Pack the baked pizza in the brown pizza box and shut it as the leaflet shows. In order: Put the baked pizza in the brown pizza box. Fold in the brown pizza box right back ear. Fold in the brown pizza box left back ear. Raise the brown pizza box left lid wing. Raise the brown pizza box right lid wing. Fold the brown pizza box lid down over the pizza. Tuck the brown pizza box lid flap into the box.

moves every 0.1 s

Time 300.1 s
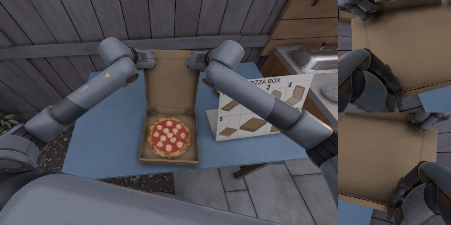C556 R536606382532574559410504543000t515537622i524550621m506554622r486543556e599582279 L474606385476575562405496469000t515462622i524450621m506445622r486457557e404591288 E512556

R496504489512498500500 L504503488511499499500
R497503487511499500500 L504502486511500500500i500504498
R497503486510499500500 L504502485511500500500t506476490
R497503485510500499500t506522491 L504502485511500499500
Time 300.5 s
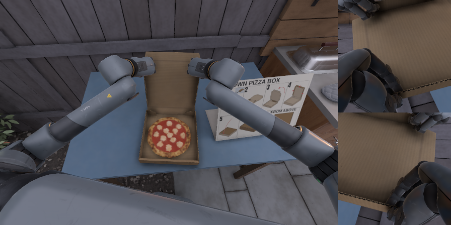C556 R535605377531563571409498542000t514537622i524550621m506553622r486543556e602588271 L474606380476563574406502467000t515463622i524450621m506446622r486457557e403597279 E512556

R497502484510500499500 L503501483510500499500
R497502483510499500500 L503501481510500499500
R498502482510500500500 L503501481510500499500
R497502482510500500500i500496499 L502501481510500500500
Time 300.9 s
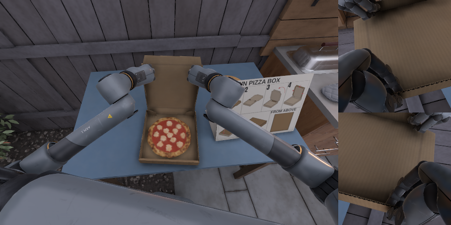C556 R535605369532552579409492541000t514537622i524549621m506553622r486543556e603595261 L474605372476551582406508468000t515463622i524450621m506446622r486457557e403602267 E512556

R497502484509500500500 L502501482509500500500
R498502490506500499500 L503501489506500500500i500504499m500509495
L503501496t507476490
Rt507523491m500490494 L503501500
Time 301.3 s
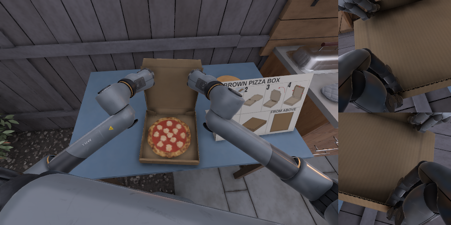C556 R535605366532546583409490541000t515537622i524549622m506553622r486543556e602599255 L474605369476545586406510468000t515463622i524450622m506446622r486457557e404605259 E512556

hold
R498502499501500500500 L503501498
R498502491503499501500 L502502490503501499500
R498503483505499501500 L502502481506500499500
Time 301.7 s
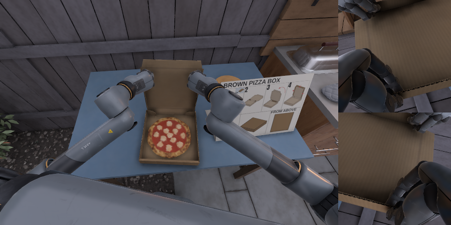C556 R534605363531544584409488540000t515536622i524549622m506552622r486543556e602600252 L474605366477543587406512469000t515463623i524450622m506446622r486457557e404605256 E512556

R498504478507499500500 L501503477506500499500
R497504478507499500500e496512473 L501503477506500499500
R497505479506500501500i500496498e496510473 L501504478506500499500
R497505480505500501500e494510472 L501505478505500499500
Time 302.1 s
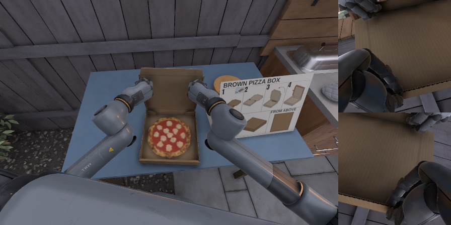C556 R534606353530536588409484538000t515536622i524549622m506552622r486543556e601604240 L473606356477535591406515470000t515463623i524450622m506446621r486457557e407607240 E512556

R498506480504499501500 L501505478504500498500
R498506479504499501500 L500506478504500498500
R498506479503499501500 L500506478504501499500
R498506481503500501500 L500505480503501499500
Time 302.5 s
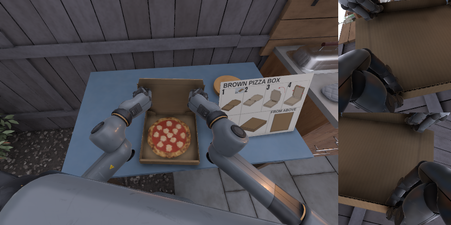C556 R533608344529531591408481535000t515536623i524550622m506552621r486543556e599607228 L473608346479531593406519472000t516463623i524450622m506446621r486457557e413607224 E512556

R498504488502500501500 L501503488
L501502496
hold
hold
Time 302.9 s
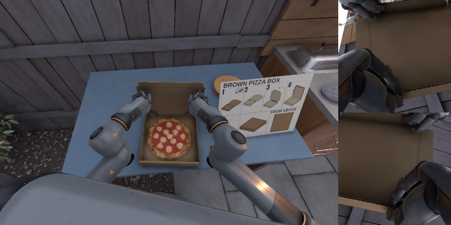C556 R533608342528530591409480535000t515536623i524550622m506552621r486543556e597608223 L473608344479530593406519473000t516463623i524450622m506446621r486457557e415606219 E512556

R498507487496500500500 L501507486496499499500
R498513474493499500500 L500512472493499499500
R498517469496499501500 L500516468
R499519471500499502500 L500518470499499499500
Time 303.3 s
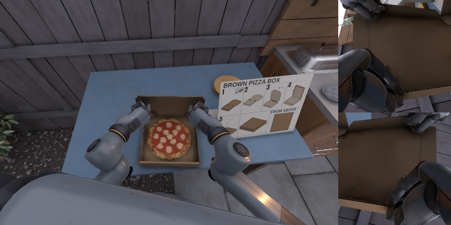C556 R532613331527535590408481535000t515536623i524550622m506552620r486543556e598607216 L472613333479535591406519471000t516463623i524449622m506447620r486457557e418601208 E512556

R499519475504499502500i500495498m500492496 L500520474503500498500
R498518479507499502500 L500521477506501498500
R498520481507499502500 L500522479507501498500
R499521482506499501500e392495446 L499521482506500498500e545484481
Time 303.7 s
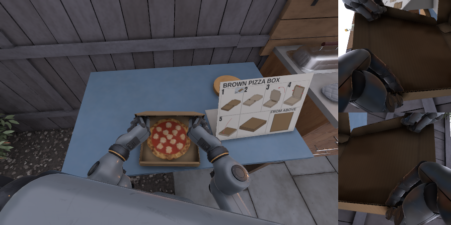C556 R532621322524527593408475531000t516536623i524550622m506551620r486543556e571609190 L472621324481526595406523475000t515463623i524449622m506447620r486457557e441592190 E512556

R499521484505499500500e417486469 L499520484505500498500e527489489
R500522486506499501500e445485484 L499522486506501498500e516493494
R501524486506499502500e465488491 L500525486506501498500e509496498
R501526486507499502500t506524490m500493497e480492495 L501527485506501497500e503500500
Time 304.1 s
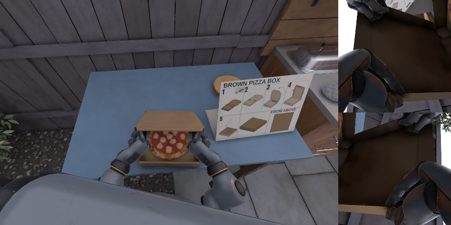C556 R532629315521517596408471525000t516536623i524550622m506552620r486543556e544603180 L472629317484516597406528480000t515463623i524449622m506447620r486457557e449588187 E512556

R500526486507499502500e490496497 L501528485506501497500t508475489i500505497m500507497e498503502
R500520489504499501500e496498499 L500521490504500498500e497504503
R500510496501500501500e499499500 L500511496500500499500e498502501
L500505500
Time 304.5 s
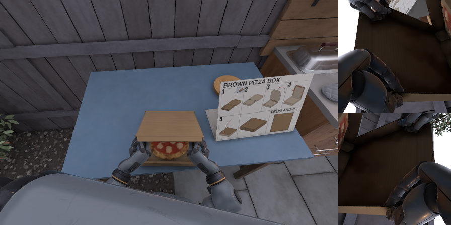C556 R532635311520511597408468522000t515537623i524550622m506552621r486543556e542602179 L472635313486509599406531483000t515462623i524449622m506446621r486457556e448590188 E512556

hold
Rt506522491i500494497m500493497 Lt507477490
Rt503511497i500497499m500496499 Lt504489496i500502499m500504498
Rt500499500i500501500m500499500 Lt500501500i500499500m500501500
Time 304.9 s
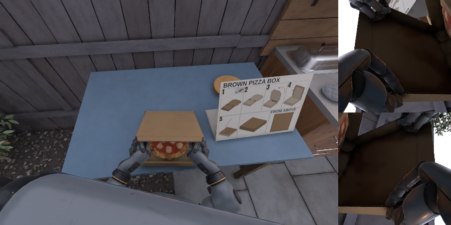C556 R532635312520511597408468522000t515536623i524550622m506552621r486543556e542602180 L472635313486510598406531483000t515462623i524449622m506446621r486457556e448590188 E512556

Rm500501500 Lm500499500
Rt501500499i500503500m500502500 Lt501501499i500498500m500498500
Rt502501499i500503500m500503500 Lt502499499i500497500m500497500
Rt502501499i500504500m500504500 Lt502499499i500496500m500496500
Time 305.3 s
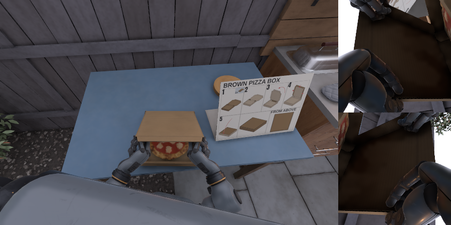C556 R532635311520512597408468523007t513530623i524552622m506554621r486543556e542602179 L471636313485511598407531483006t513469623i524447621m506444621r486457556e448589188 E512556

Rt503495499i501513502m500512502r500499502 Lt503507500i501488502m500488502r500500503
Rt504493500i501515503m500513503r500498508 Lt504509500i501486503m500485503r500502507
Rt505493500i501513502m500513503 Lt505510500i501488502m500483503r500501507
Rt504495500i501507501m500510503r500499506 Lt502505500i501493501m500488502r500501506
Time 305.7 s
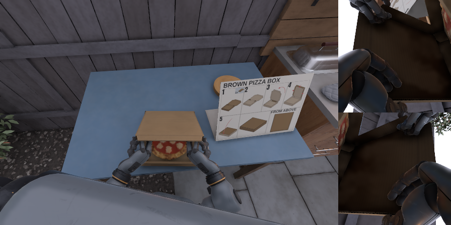C556 R532635311520512597408468523026t517523623i525566624m506567623r487541562e542602179 L472636313485512598407531482028t517476623i525434624m506430623r487459562e448589188 E512556

R500500500t501499500i500504500m500504501r500500504 Lt500501501m500495502r500501504
Rt499501500 Lt499498501i500498501m500500501
Rm500499500 Lm500503500r500501502
hold
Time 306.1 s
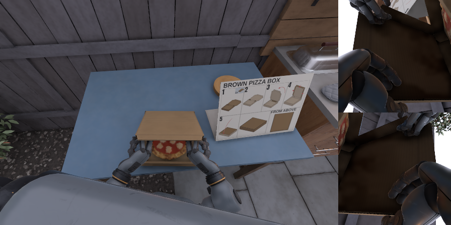C556 R532635311520512597408468523031t517523623i526570624m506571625r487541566e542602179 L472636313485512598407531482032t517477624i526430625m506427625r487460566e448589188 E512556

Lm500503500
Lm500503500
R500501494 L500502494
R500504486e505493490 L500504486e494492494
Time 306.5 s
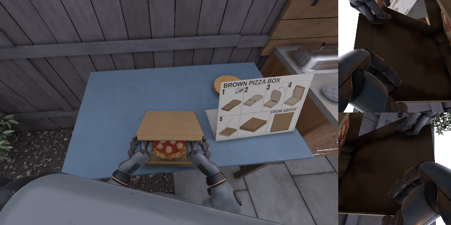C556 R532636309520512597408468523031t517523623i526570624m506570625r487541566e542601178 L472636311485512598407531482030t517476624i526430625m506430625r487460567e449589187 E512556

R503505482e512492487 L496505483e486490493
R509504483e516493489 L490504484e482491494
R518502489e523496492 L481502490e476493497
R529501496e529499495 L470501496e468494500
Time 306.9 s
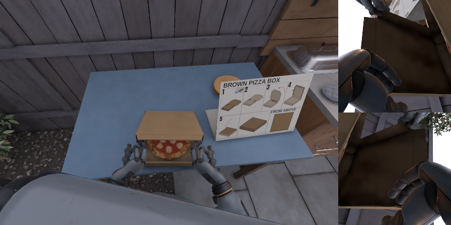C556 R536637304520512597408468523031t517523623i526570624m506570625r487541566e549598174 L467638306486512598407531483030t517476624i526430625m506430624r487460567e440585185 E512556

R538499500e530500498 L462498501e467494502
R544495503 L456496505e472494503
R547493504 L452494506
R550493504 L451492506
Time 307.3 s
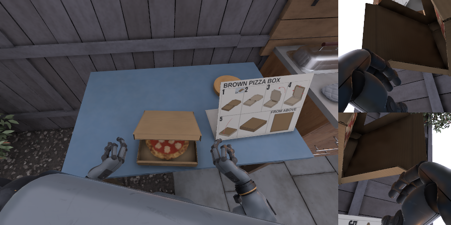C556 R558635305519512597408468522031t517523623i526570624m506570625r487541566e563599174 L445635307486512598407531483030t517476624i526430625m506430625r487460567e427582186 E512556

R537495503 L464494505
R516497501 L484498502
hold
hold
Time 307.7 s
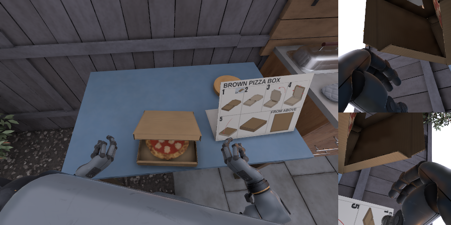C556 R565634305520512597408468523031t517523623i526570624m506570625r487541566e568598174 L439634308486512598407531483030t517476624i526430625m506430625r487460567e423581187 E512556

hold
hold
R500501501
L500501501
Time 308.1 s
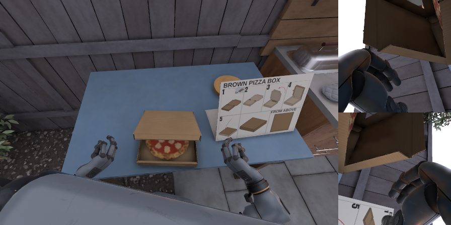C556 R565634305520512597408468523031t517523623i526570624m506570625r487541566e568598174 L439634308485512598407531482030t517476624i526430625m506430625r487460567e423581187 E512556

R500501501
hold
hold
L501500500
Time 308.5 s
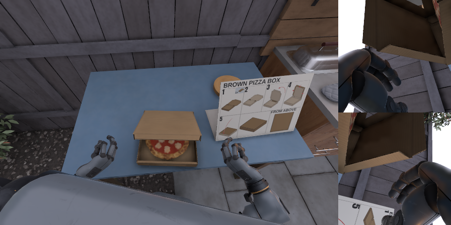C556 R565634305520512597408468523031t517523623i526570624m506570625r487541566e568599174 L439635308485512598407531482030t517476624i526430625m506430625r487460567e423581187 E512556

B495500500
L500500500 B482500500
B467500500
B456500500
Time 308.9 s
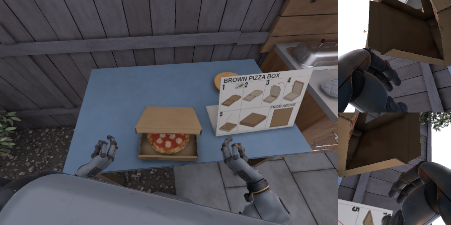C556 R565634305520512597408468523031t517523623i526570624m506570625r487541566e568598175 L439635308485512598407531482030t517476624i526430625m506430625r487460567e423581188 E512556

B454500501
B460500501
B472500500
hold
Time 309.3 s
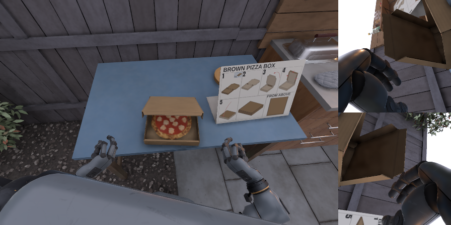C556 R565634306520511597408468523031t517523623i526570624m506570625r487541566e568599177 L439634309485511598407532483030t517476624i526430625m506430625r487460567e423581190 E512556

hold
hold
hold
hold
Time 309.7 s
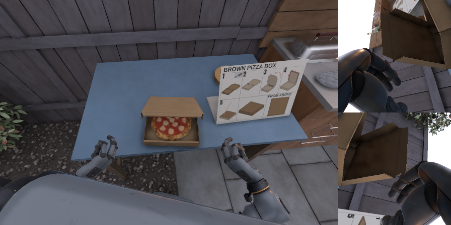C556 R565634305520512597408468523031t517523623i526570624m506570625r487541566e568598174 L439635308485512598407531482030t517476624i526430625m506430625r487460567e423581187 E512556

hold
hold
hold
Li500499500
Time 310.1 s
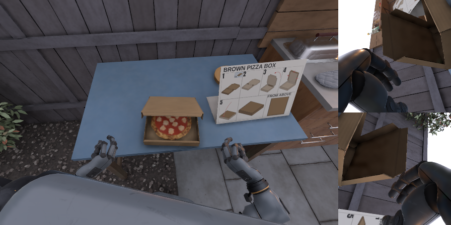C556 R565634305520512597408468523031t517523623i526570624m506570625r487541566e568598174 L439635308485512598407531482030t517476624i526430625m506430625r487460567e423581187 E512556

Lt518493500i501490501m500494502r500500502
Lt542473491i503468497m500471504r500499519
Lt551453475i506440482m500447498r498470548
Lt535440460i506443477m500435484r494418543
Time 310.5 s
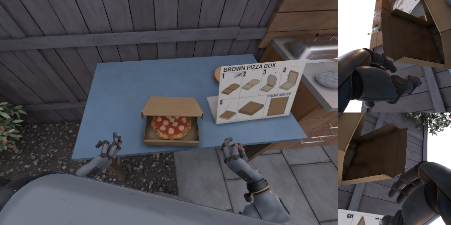C556 R565634305520512597408468523031t517523623i526570624m506570625r487541566e568598175 L439635308485512598407531482040t565446611i530386619m506392628r487451602e423581188 E512556

Lt503443457i505459475m500446474r491399512
Lt488462471i502483485r493422484
Lm500487488
Lt494494497i500497496m500495495r499491490
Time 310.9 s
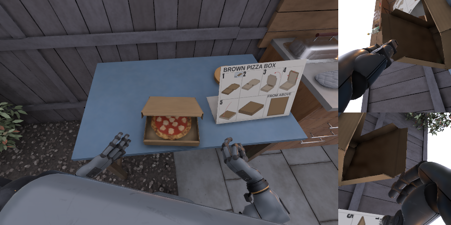C556 R565634305520512597408468523031t517523623i526570624m506570625r487541566e568598174 L439635308485512598407531482028t561399575i533359599m506350604r478358599e423581187 E512556

R501500503499501501500t500496500i500504500m500504500 L499501503498500498500t496497499m500497497
R505498513497504503500t500490500i501510500m500510500 L497503514492499492500
R508496523494507506500t500485500i501515500m500515500 L494505524486497485500i500499499
R508496527493509508500t500482500i502517500m500517500 L493505528483496482500
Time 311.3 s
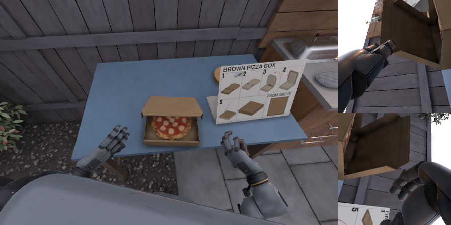C556 R568633312526519595412464532053t517512623i527581625m506582625r487541566e568601177 L437637316486528595413542474028t558397574i533357596m506347601r478356597e420583190 E512556

R508497526493509508500t500482500i502516500m500518499 L495504528482497482500t501500500
R508496523493508508500t500485501i502518500m500518500 L496502526483497482500
R507496520493508508500t500486500i501514500m500517500 L497500524483497482500
R506496519493508508500t500489498 L500498524482497482500
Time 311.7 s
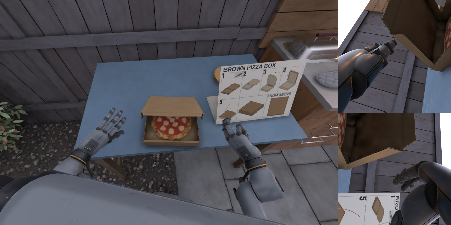C556 R571632322535533588422458547094t517493624i529603624m506603625r487541566e567606183 L435638327493555583429556457029t560398574i533357596m506347601r478356597e412587197 E512556

R505496518493508509500i501505499 L501498523482496483500t498499500
R504495517493507509500 L501498523483496483500
R503495515493507509500 L502498522482497483500
R502496514493507509500t500499500 L504498521482497484500t500501500
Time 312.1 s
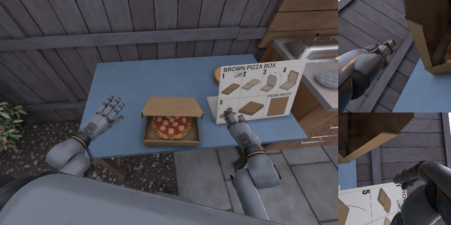C556 R573631329539547579435453559096t517488622i529605624m506607625r487541566e568610189 L437638336506576565447557438028t559397574i533357596m506347601r478356597e404589207 E512556

R501496513493506509500 L505498520482496484500t501500500
R499495512493506510500 L506498519482496484500t499500500
R498495511493506510500 L507498518481496484500
R498495510493505510500 L507499518481496485500
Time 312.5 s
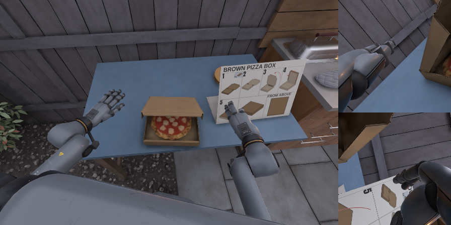C556 R573629334537561570448451570096t517487622i529605624m506607625r487541566e569613195 L440638344524588542465548419028t558397574i533357596m506347601r478356597e396590220 E512556

R497495510493505510500 L507499517481496486500
R495494509492505510500 L508499516480495486500e490501531
R493494507492505510500 L508500515480495487500e492502531
R493494506492504510500 L509500514480495487500e493501532
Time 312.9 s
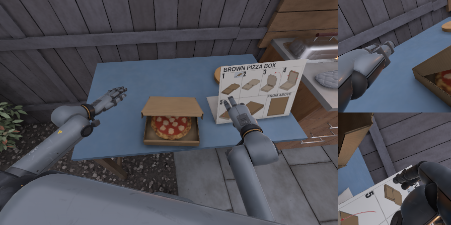C556 R570627337532574560461453579096t517487622i529605624m506607625r487541566e570615202 L445638350541590516480526406028t558397574i533357596m506347601r478356597e391590234 E512556

R492494505492504510500 L509500513479495488500e495500532
R491493504492504509500 L509500513479495489500
R490492503492504509500 L508500512479494489500
R488493501492503510500 L508500510478494490500
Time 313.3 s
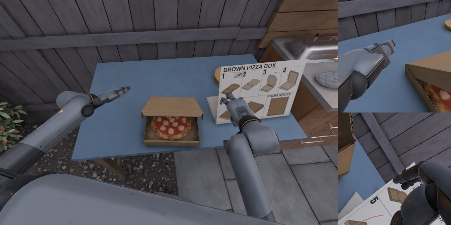C556 R566625339523585548473458587096t517487622i529605624m506607625r487541566e569617209 L449638355556582492491496401028t558397574i533357596m506347601r478356597e389591248 E512556

R487492500491503510500 L508501509478494491500
R487491499491503509500e503504518 L508500508478494492500
R486491498491502509500e510502518 L508498507477494493500
R486490496490502509500e505502518 L507493505477494495500
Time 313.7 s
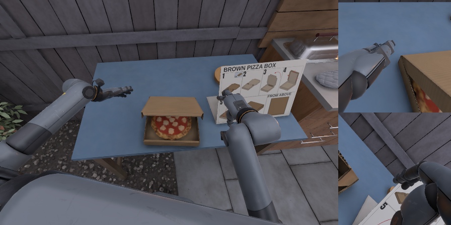C556 R559621337512593535482467593096t517487622i529605624m506607625r487541566e570619216 L453637357567568470497462407028t558397574i533357596m506347601r478356597e391591261 E512556

R485489495490502509500e499502519 L507489504478495496500
R483488493490502509500e503501519 L507487506480497498500
R481489492490501507500e507499519 L507488509483501501500
R479491493491501505500e501500518 L509496516490508505500
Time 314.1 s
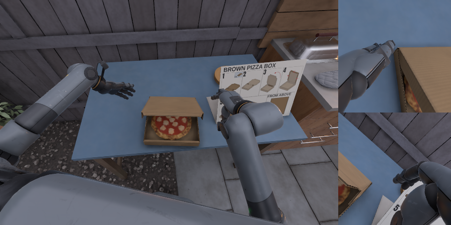C556 R551617334501598521488479597096t517487622i529605624m506607625r487541566e571619225 L457632360568556454498438422028t558397574i533357596m506347601r478356597e393589274 E512556

R476492495493501504500e496501518 L512505522496514508500
R472494497495500502500e503499518 L515511526500518510500
R468495498496500501500e503498518 L515515529504521511500
R467496498497500500500e495500517 L515516529505522511500
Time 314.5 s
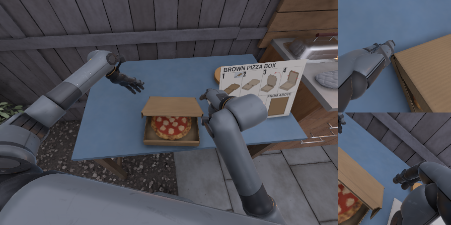C556 R538615332499599514489486598096t517487622i529605624m506607625r487541566e571619232 L462638371544565438485437424028t558397574i533357596m506347601r478356597e405587294 E512556

R467496498498500500500e498499519 L517516527505521511500
R466497497498500500500e502497521 L522517523505519510500
R467498496497500500500e504496522 L530519517504515508500
R468500495e502496520 L541522509503509506500
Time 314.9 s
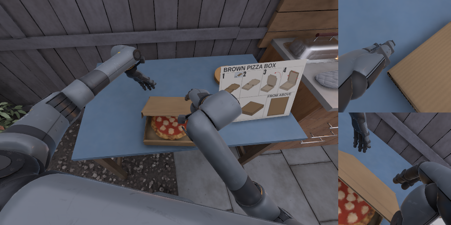C556 R523613331499599510489490599096t517487622i529605624m506607625r487541566e571618241 L473646380518572433474437427028t558397574i533357596m506347601r478356597e424584310 E512556

R469502493498499500500e497497515 L547523502502504503500
R468504490e499496515 L545520495501502501500
R467506490498500500500e500496515 L536516490
R468507490e500495518 L522511485
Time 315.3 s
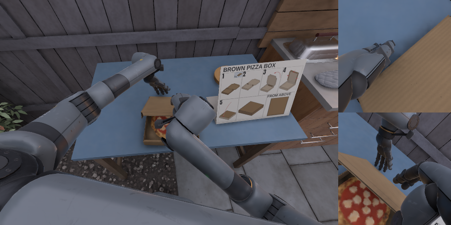C556 R508616327499600508489492599096t517487622i529605624m506607625r487541566e570616248 L490654377514572432473437427028t558397574i533357596m506347601r478356597e437586313 E512556

R471505491e497496515 L510507484
R484503494499500500500 L502503490
R495500498
R500500500
